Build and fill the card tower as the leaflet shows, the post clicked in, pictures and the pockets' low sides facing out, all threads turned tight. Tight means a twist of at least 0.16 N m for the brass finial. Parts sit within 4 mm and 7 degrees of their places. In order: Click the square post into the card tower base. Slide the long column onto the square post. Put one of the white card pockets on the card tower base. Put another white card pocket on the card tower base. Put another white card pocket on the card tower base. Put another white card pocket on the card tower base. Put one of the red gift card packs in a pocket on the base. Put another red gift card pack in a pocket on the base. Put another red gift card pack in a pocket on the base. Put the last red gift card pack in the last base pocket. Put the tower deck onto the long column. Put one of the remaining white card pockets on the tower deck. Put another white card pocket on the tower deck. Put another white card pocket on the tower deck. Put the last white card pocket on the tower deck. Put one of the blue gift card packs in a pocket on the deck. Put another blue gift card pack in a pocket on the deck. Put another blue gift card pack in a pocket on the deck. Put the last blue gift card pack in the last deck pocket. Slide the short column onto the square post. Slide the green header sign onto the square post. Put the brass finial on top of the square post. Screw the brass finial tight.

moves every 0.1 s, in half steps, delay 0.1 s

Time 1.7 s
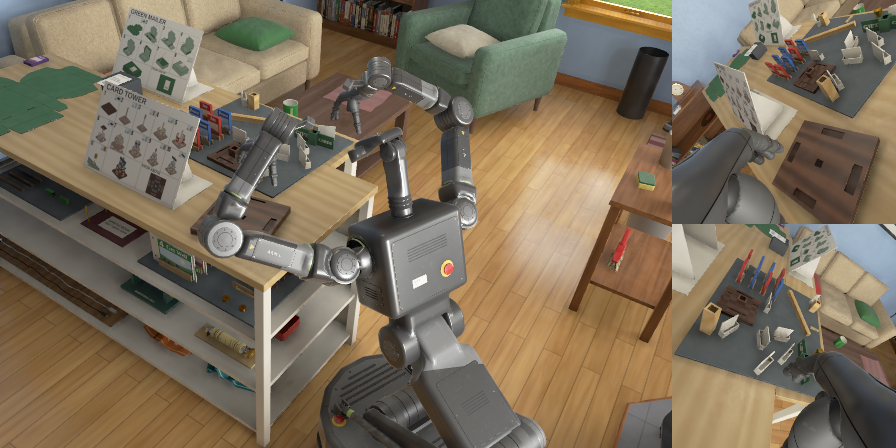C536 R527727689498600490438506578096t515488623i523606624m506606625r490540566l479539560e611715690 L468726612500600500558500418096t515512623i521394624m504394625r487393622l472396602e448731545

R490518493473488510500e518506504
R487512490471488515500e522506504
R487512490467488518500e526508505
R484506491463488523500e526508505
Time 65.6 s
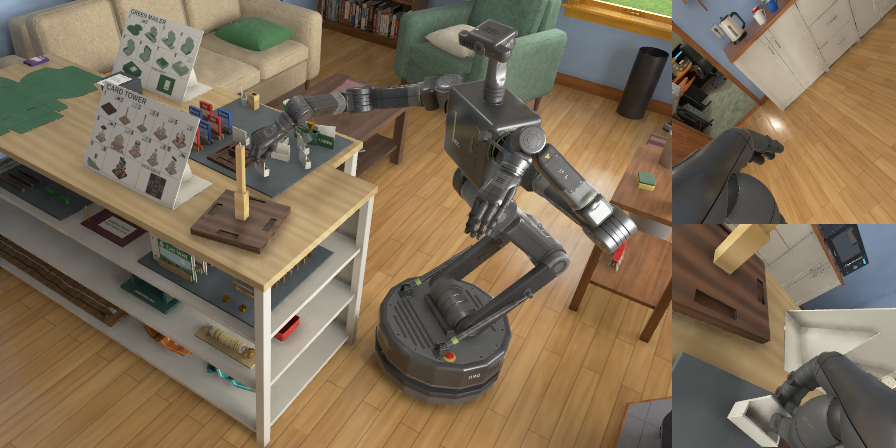C536 R458771699476594523419493442000t515540624i523554625m507554625r490543556l478541551e542740759 L608719558500600500567500574096t515512623i521394624m504394625r487393622l472396602e685715551

R507488428493466515500
R506490430492466514500m499495497l500501500
R506492430492466512500
R504494434491468511500e494498480
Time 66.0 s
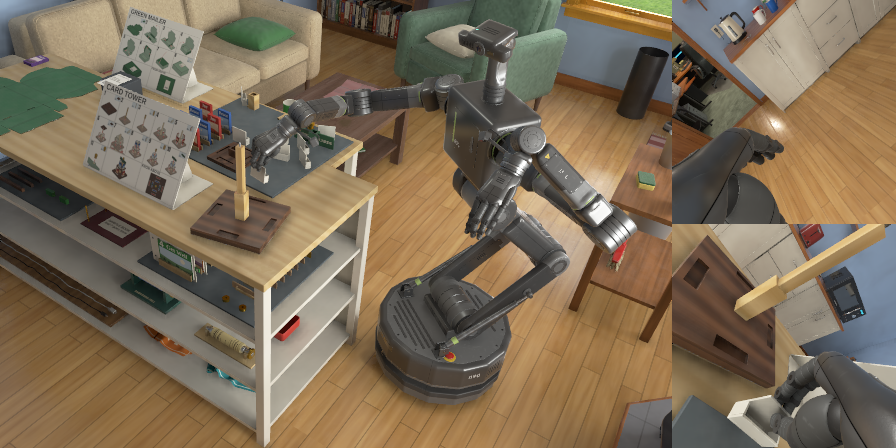C536 R459768685462592512435483426000t515540624i523554625m507554625r490543556l478541551e541741755 L608719558500600500567500574096t515512623i521394624m504394625r487393622l472396602e685715551

R505496432491468511500
R504494434491468511500
R503500440491472509500
R501502450490476508500
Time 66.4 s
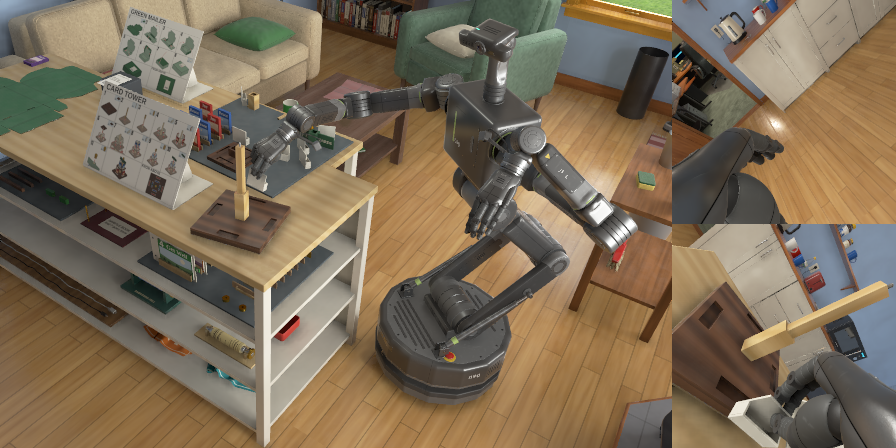C536 R460766668453588496458474413000t515540624i523554625m506554624r490543556l478542551e540741751 L608719558500600500567500574096t515512623i521394624m504394625r487393622l472396602e685715551

R501512465493482506500
R501516478496488505500
R502514490
hold
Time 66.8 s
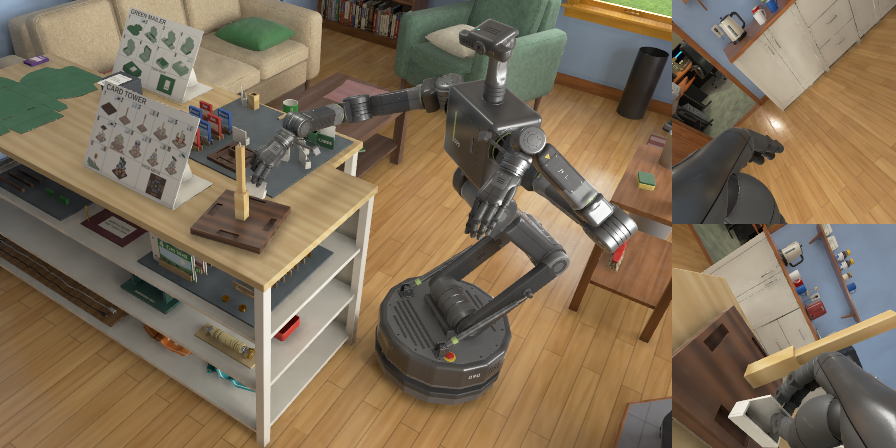C536 R460767660451586485471468410000t515540624i523554625m506554624r490543556l478542551e540743747 L608719557500600500567500574096t515512623i521394624m504394625r487393622l472396602e685715551

R500502500498500499500
hold
hold
hold
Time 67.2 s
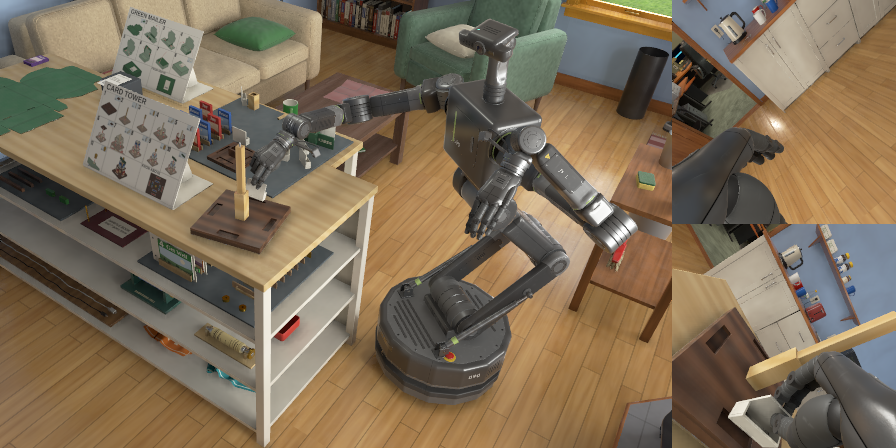C536 R460768659451586484471467410000t515540624i523554625m506554624r490543556l478542551e540743747 L608719557500600500567500574096t515512623i521394624m504394625r487393622l472396602e685715551

R501512503500498500500
R499522502501496498500
R499524502
R500514500
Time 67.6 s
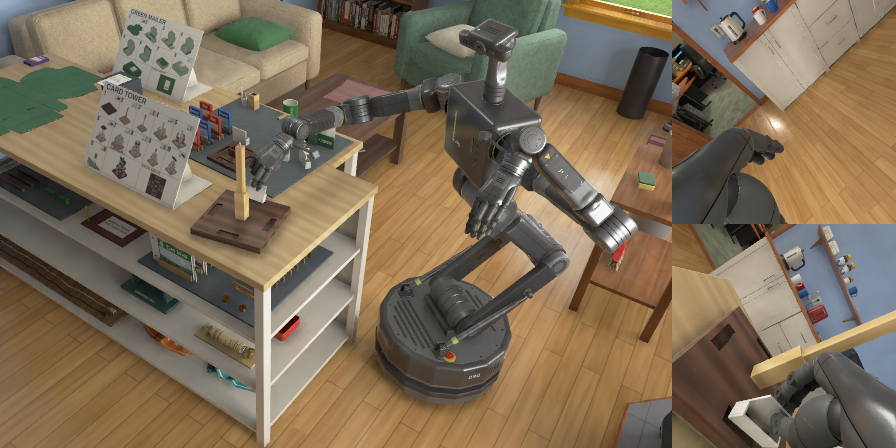C536 R460770660452586484473467410000t515540624i523554625m506554624r490543556l478542551e540744746 L608719558500600500567500574096t515512623i521394624m504394625r487393622l472396602e685715551

R503508503
R506504505
R508502506
R507502503
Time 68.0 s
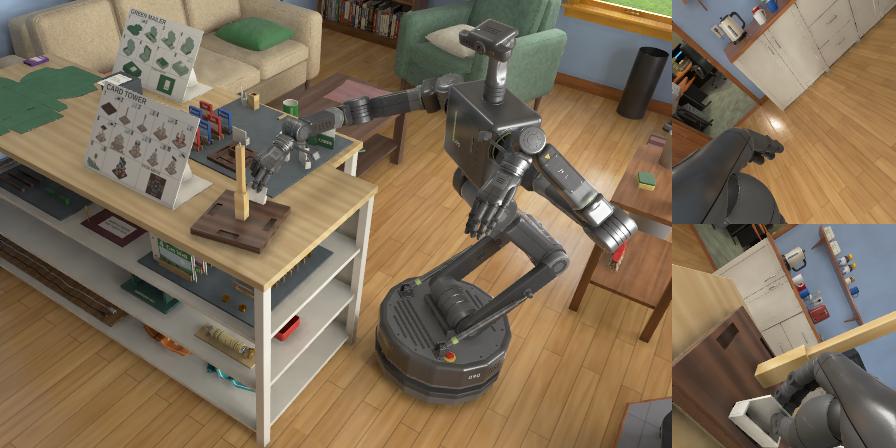C536 R460772660452586484473468409000t515540624i523554625m506554624r490543556l478542551e541745747 L608719557500600500567500574096t515512623i521394624m504394625r487393622l472396602e685715551

R501502498508500493500
R493504490516502485500
R489504486522502481500
R488506488522502481500
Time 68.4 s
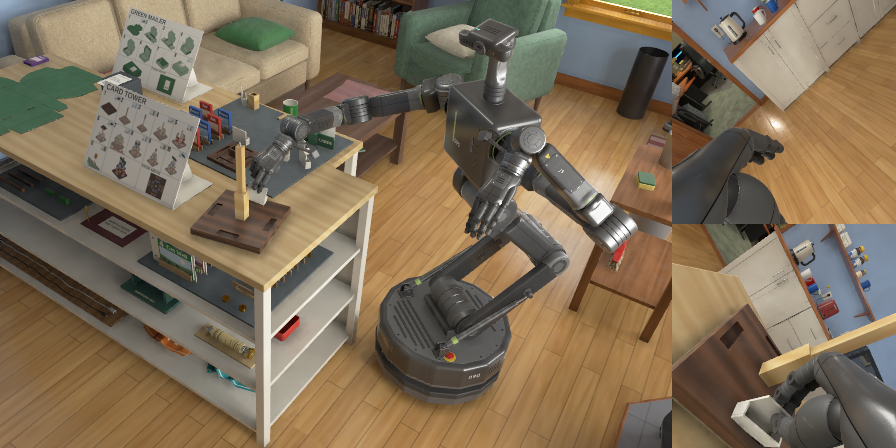C536 R460772659457590490470476408000t515540624i523554625m506554624r490543556l478542551e539743744 L608719558500600500567500574096t515512623i521394624m504394625r487393622l472396602e685715551

R488506488522500481500
R490506489521500483500
R493506492513500491500
R495506496
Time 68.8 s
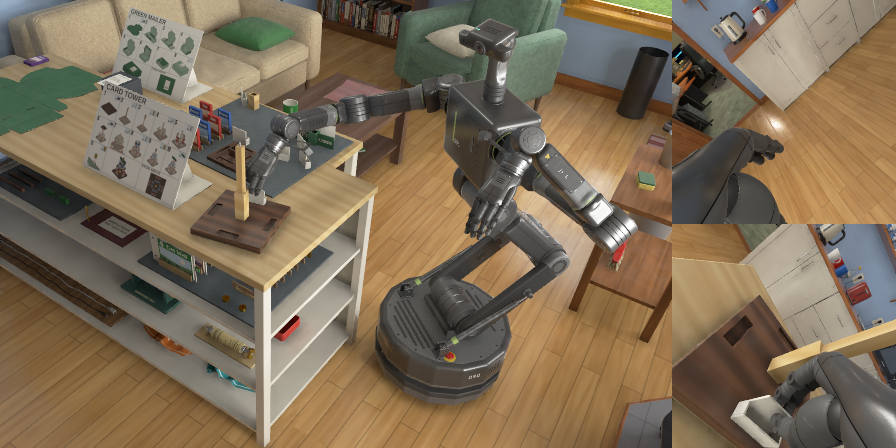C536 R458773657468595504468493405000t515540624i523554625m506554624r490543556l478542551e536736732 L608719557500600500567500574096t515512623i521394624m504394625r487393622l472396602e685715551

R497506501
hold
hold
hold
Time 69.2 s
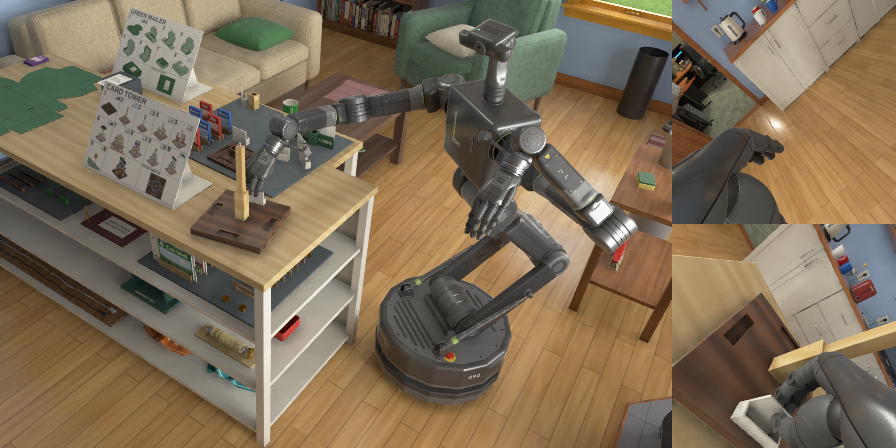C536 R458774657469595504468494405000t515540624i523554625m506554624r490543556l478542551e536735729 L608719558500600500567500574096t515512623i521394624m504394625r487393622l472396602e685715551

Rt501507498i499497499m500497499
Rt500502500i500499500m500499500
Rt500499500i500501500m500501500
Rt500499500i500501500
Rt500498500i500502500m500502500
Rt500498500i500503500m500502500
Rt500496500i500504500m500504500
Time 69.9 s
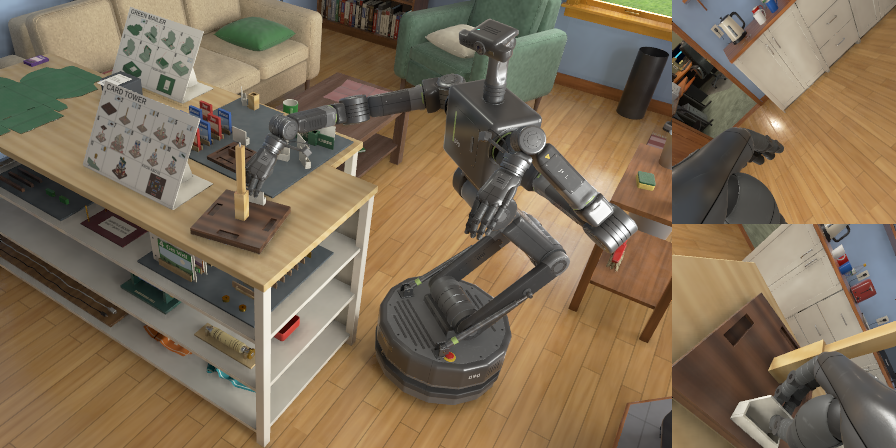C536 R458774657469595504468494405003t515538624i523556625m506556625r490543556l478542551e536735730 L608719557500600500567500574096t515512623i521394624m504394625r487393622l472396602e685715551

Ri500504500m500504500r500499504l501498503
Rt500497500l500499503
Rt500498500i500502500m500502500r500498507l501498505
R500500500t500498500
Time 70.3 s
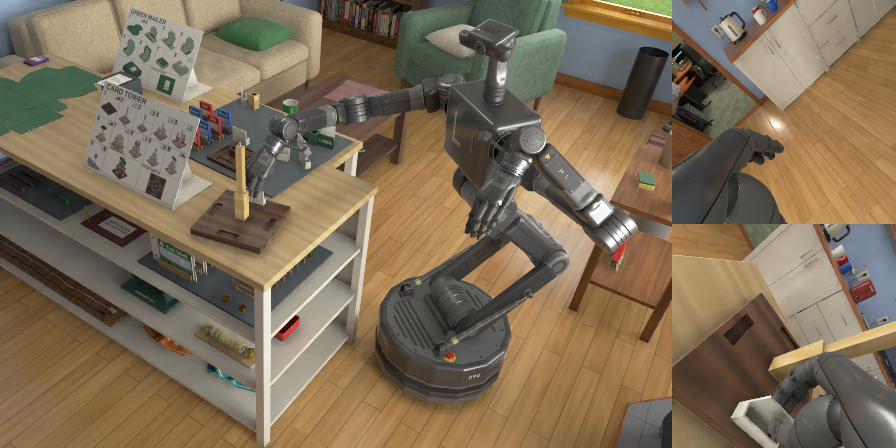C536 R458774657469595504468494405011t515534624i523560625m506560625r490542559l478541553e536735730 L608719557500600500567500574096t515512623i521394624m504394625r487393622l472396602e685715551

R502486501r499501503
R501468503r500500502l500500502
R503446517r500500502
R507438536t500499500i500501500m500501500r500499502l500500502
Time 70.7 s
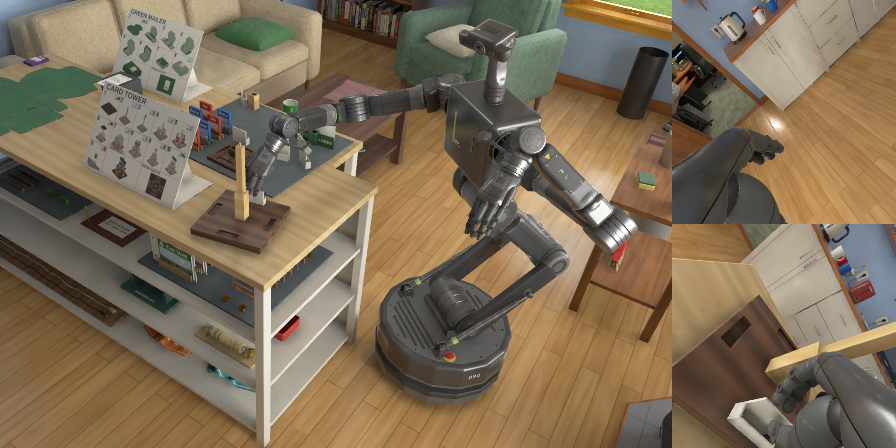C536 R458771657468595504468494405013t515533624i523561625m506561625r490541564l479540557e536734730 L608719557500600500567500574096t515512623i521394624m504394625r487393622l472396602e685715551

R516448567502500501500e500480572
R521466593503502503500l500500501
R524490610503502503500l500500501
R526502611503500503500
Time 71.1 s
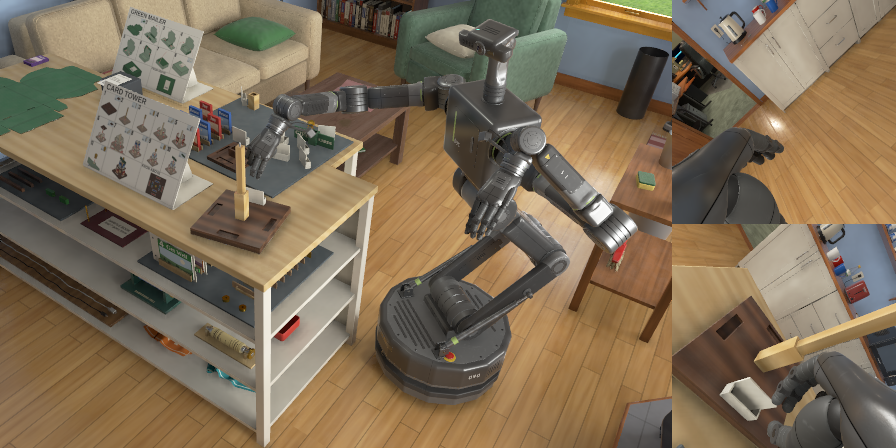C536 R460761668467594506468494406015t515532624i523562625m506562625r490540566l478540559e536730743 L608719557500600500567500574096t515512623i521394624m504394625r487393622l472396602e685715551

R526510611504500506500
R526510611506502507500
R526512611505502509500
R527512609507502510500
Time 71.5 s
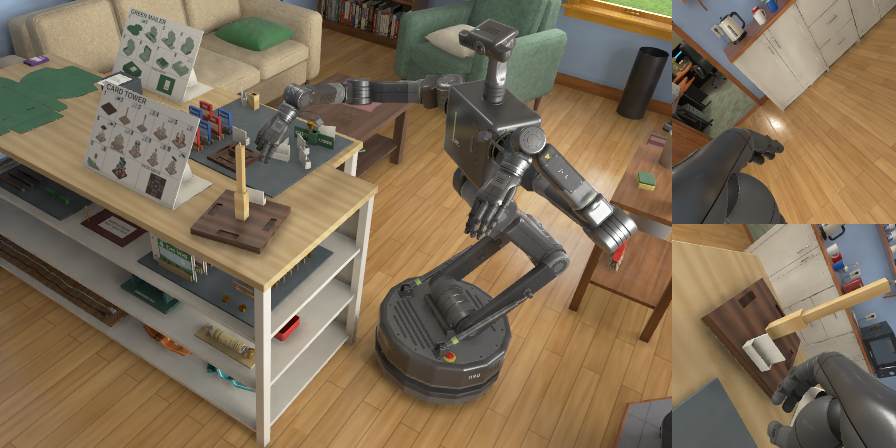C536 R465761690463593508467495406015t515532624i523562625m506562625r490540566l478540559e542733763 L608719558500600500567500574096t515512623i521394624m504394625r487393622l472396602e685715551

R527512609508502512500e555490591
R525512608509502513500
R525514608509502515500
R526514607510502516500
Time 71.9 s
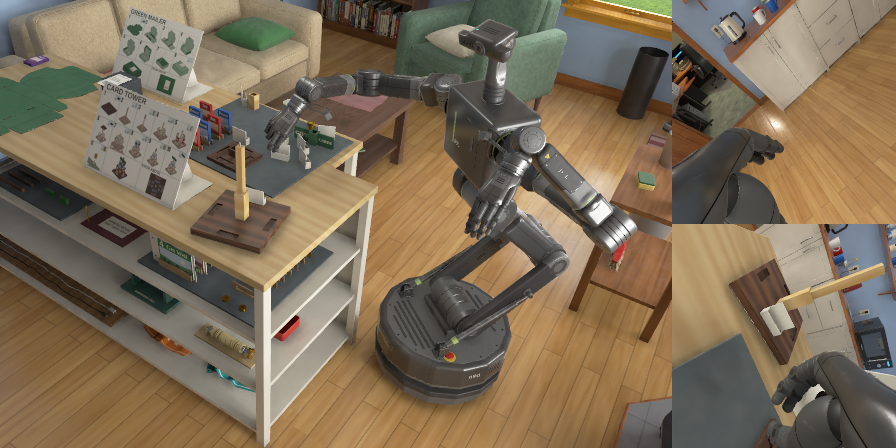C536 R470763712456589513466497406015t515532624i523562625m506562625r490540566l478540559e553732782 L608719558500600500567500574096t515512623i521394624m504394625r487393622l472396602e685715551

R525518599510502516500
R521520584509502513500
R514526557505502509500
R507526532503500503500
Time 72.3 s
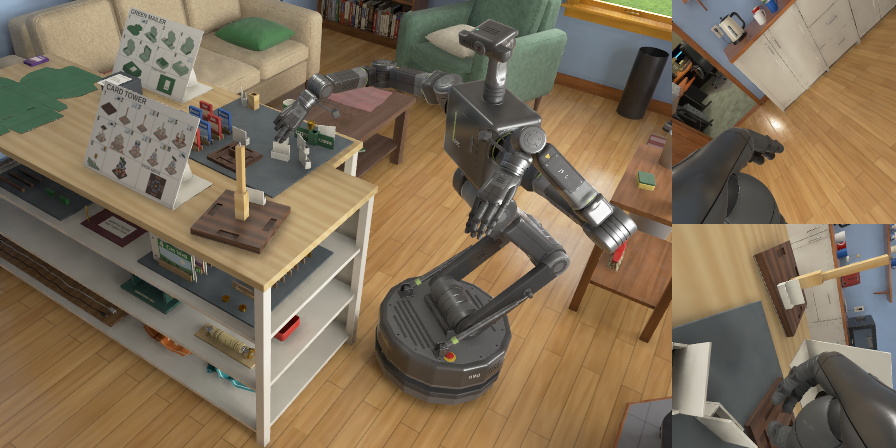C536 R475766732446582519465499406015t515532624i523562625m506562625r490540566l478540559e566729795 L608719558500600500567500574096t515512623i521394624m504394625r487393622l472396602e685715551

R503520512502500501500
hold
hold
hold
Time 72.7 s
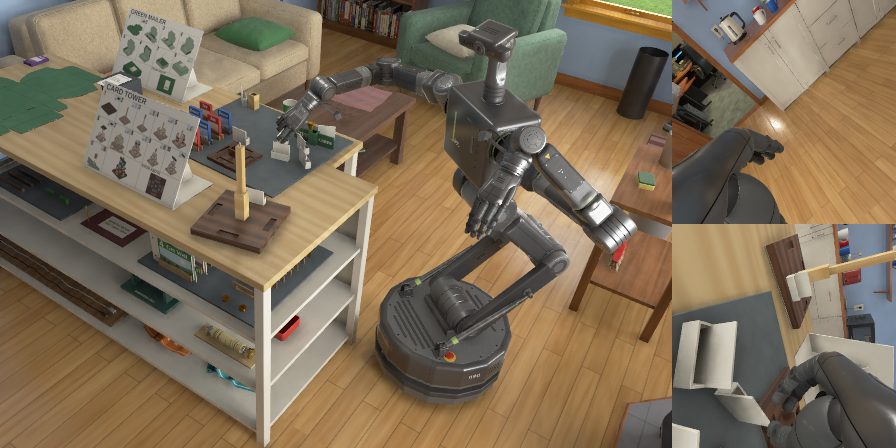C536 R475769736445581521465500406015t515532624i523562625m506562625r490540566l478540559e569728798 L608719558500600500567500574096t515512623i521394624m504394625r487393622l472396602e685715551

R498512499500498500500
R497522501
R499534502500498500500
R500536500500498500500
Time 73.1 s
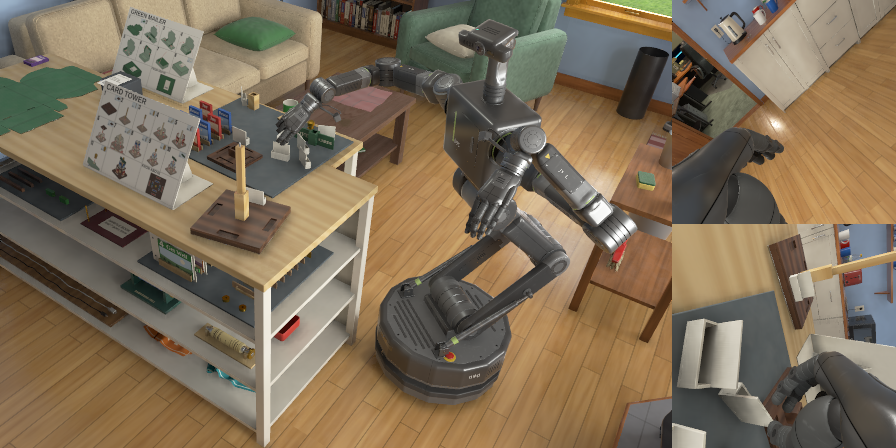C536 R475771736445581520466500406015t515532624i523562625m506562625r490540566l478540559e569728797 L608719558500600500567500574096t515512623i521394624m504394625r487393622l472396602e685715551

R500534500
R500526500
R500514500
R500508500
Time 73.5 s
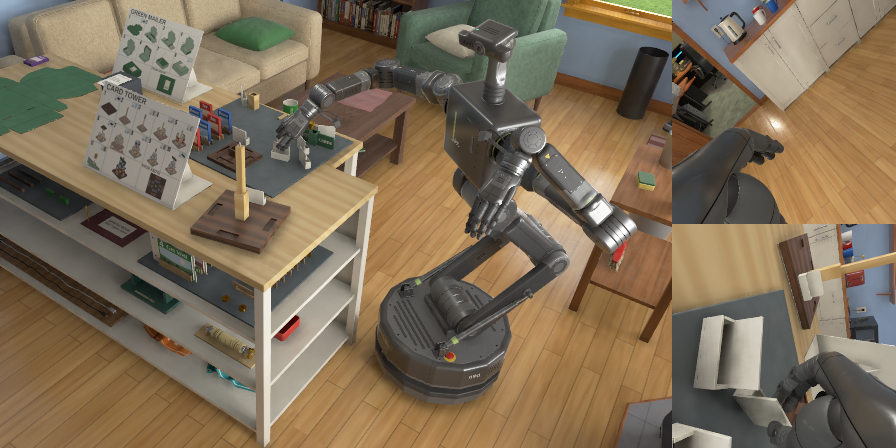C536 R475777736445581520466500406015t515532624i523562625m506562625r490540566l478540559e569730797 L608719558500600500567500574096t515512623i521394624m504394625r487393622l472396602e685715551

hold
Rt500502500i500498500m500498500
Rt500504500i500496500m500496500
Ri500496500
Rt500504500i500496500m500496500
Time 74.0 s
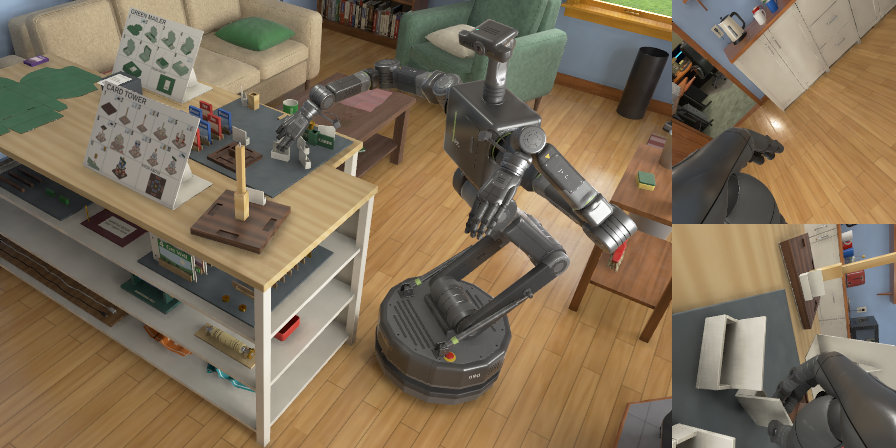C536 R475777736445581520466500406012t515533624i524560625m506560625r490540566l478540559e569730797 L608719558500600500567500574096t515512623i521394624m504394625r487393622l472396602e685715551

Rt500503500i500496500m500496500
Rt500503500i500496500m500496500
Rt500504500i500495500m500496500
Ri500495500m500496500
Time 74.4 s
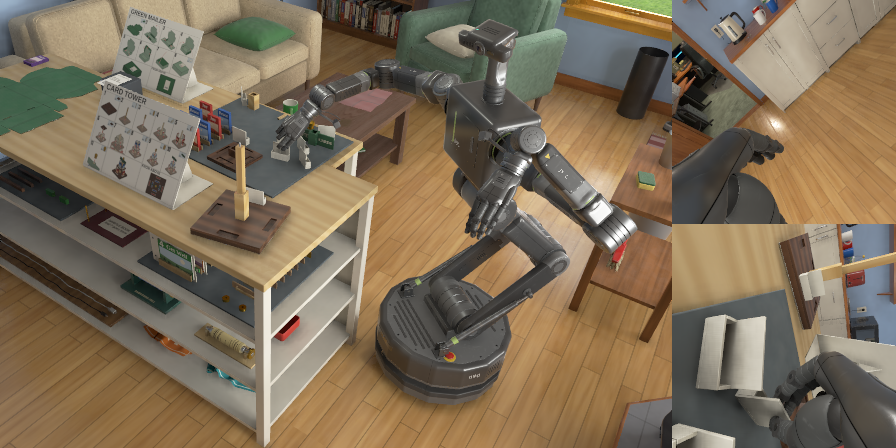C536 R475777736445581520466500406003t515537624i524555625m506555625r490540566l478540559e569730797 L608719558500600500567500574096t515512623i521394624m504394625r487393622l472396602e685715551

Rt500502499i500499499m500500499
Rt501506498i499498499m500499499r500500499l501500499
Rt501511496i499497498m499497498r500500497l501500497
Rm499495498
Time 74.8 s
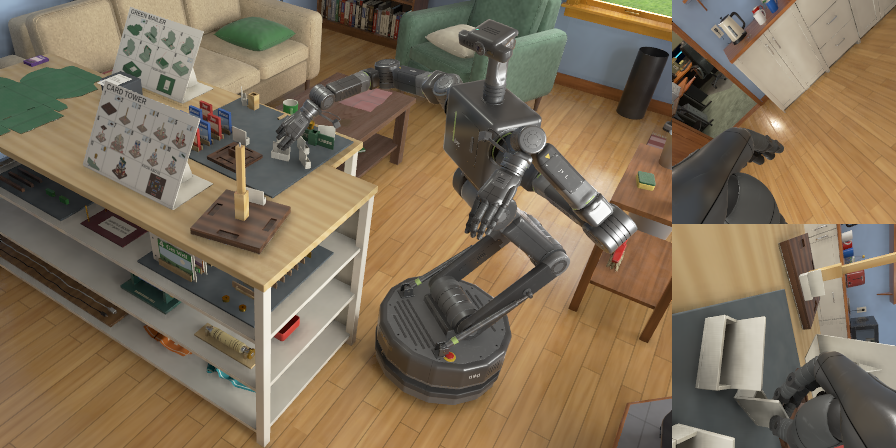C536 R475777736445581520466500406001t515538624i524553625m507554625r490540566l478540559e569730797 L608719558500600500567500574096t515512623i521394624m504394625r487393622l472396602e685715551

Rt501510497i499495498m499494498r500500497l501500497
Rr500500497
Rl500500498
Rr500500497l500500498
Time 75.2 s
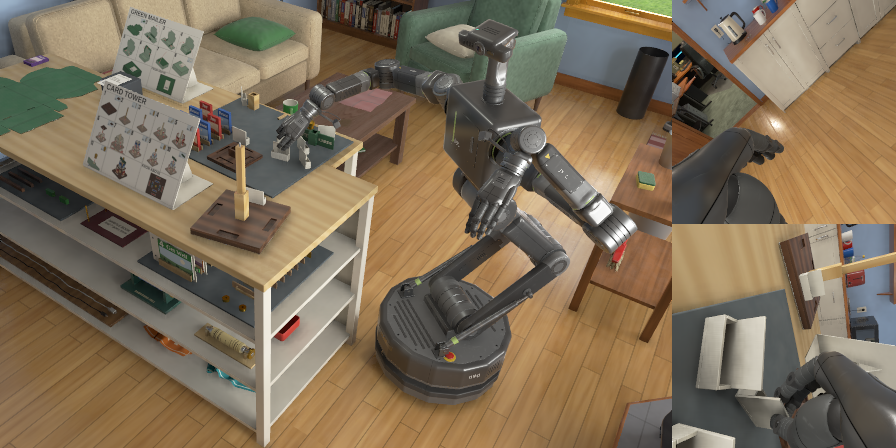C536 R475777736445581520466500406000t515539624i524553625m506553625r490540562l479540555e569730797 L608719558500600500567500574096t515512623i521394624m504394625r487393622l472396602e685715551

hold
Rr500501497l500501498
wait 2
R500488500r500501499l500501499
R500470500
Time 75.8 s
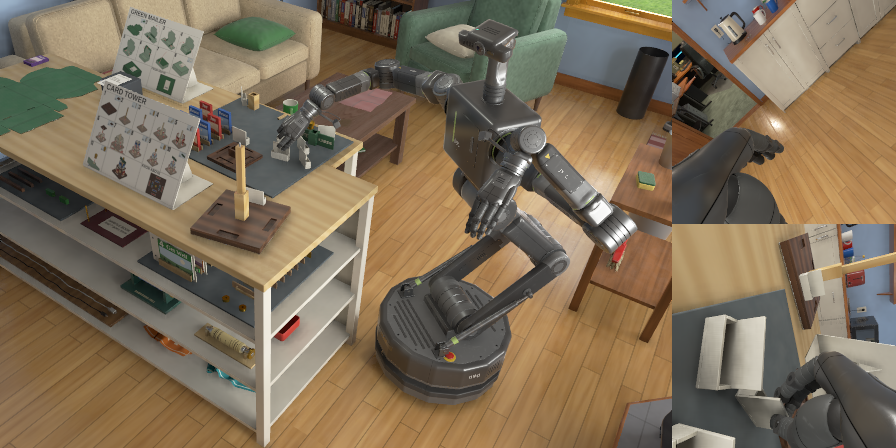C536 R475777736445581520466500406000t515539624i524553625m506553625r490541557l479541552e569730797 L608719558500600500567500574096t515512623i521394624m504394625r487393622l472396602e685715551

R500446500
R500430500r499501499
R498414499
R498404499
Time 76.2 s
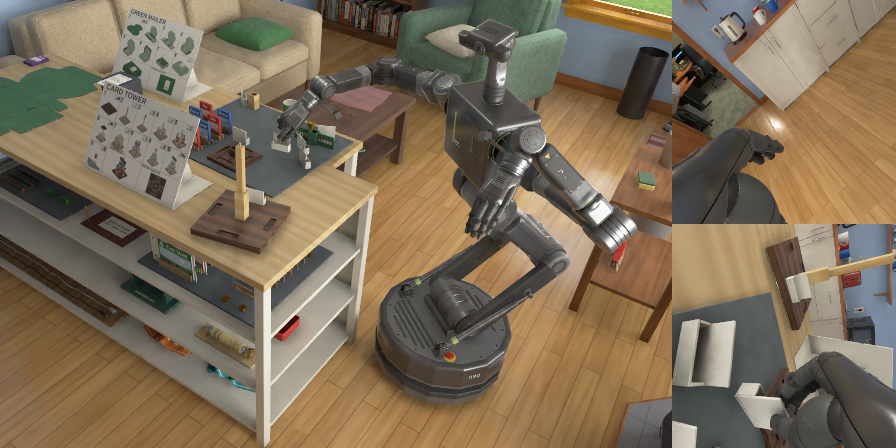C536 R475766737444581520466500406000t515540624i524553625m506553625r490542556l478541551e569728798 L608719558500600500567500574096t515512623i521394624m504394625r487393622l472396602e685715551

R500408500
R500422500e489478495
R500442500
R498462499
